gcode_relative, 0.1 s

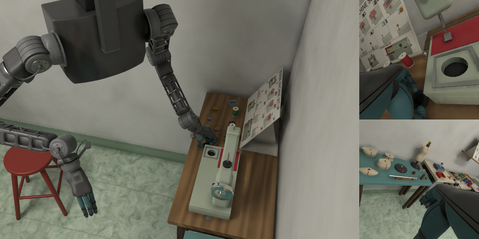R 373 -258 269, 0 0 -100, 100 -1 0, 96, tips 15 -12 123, 21 106 124, 4 106 125, -13 107 122. L 184 418 5, 0 0 -100, -26 -97 0, 19, tips 17 -22 106, 17 -69 108, 6 -44 70, -10 -40 62. Base. Camera 1165 -375 1355, -62 39 -68, 52 85 2

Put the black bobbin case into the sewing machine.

T2 G91 G1 X0.0 Y0.0 Z2.9 A0.0 B0.0 C0.0 S4.4
T2 M100 (ring) 0.0 -1.0 -0.8
